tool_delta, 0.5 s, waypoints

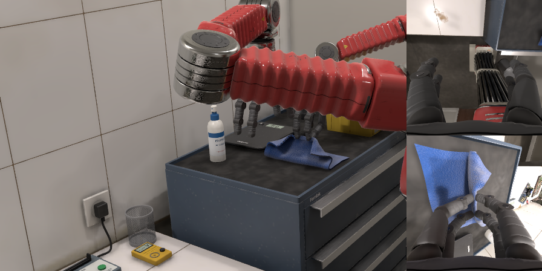R 243 554 1597, -35 84 -42, -54 -55 -64, 1, tips 18 -7 147, 18 9 148, -18 8 148, -18 -8 146. L 104 394 1254, 0 100 0, 66 0 75, 126, tips 18 74 147, 18 -74 147, -18 -74 147, -18 74 147. Camera 629, -3 32 95, 100 8 0

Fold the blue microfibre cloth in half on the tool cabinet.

R504445524500500500499t500526484i500461474m500462474r500534478 L501499501
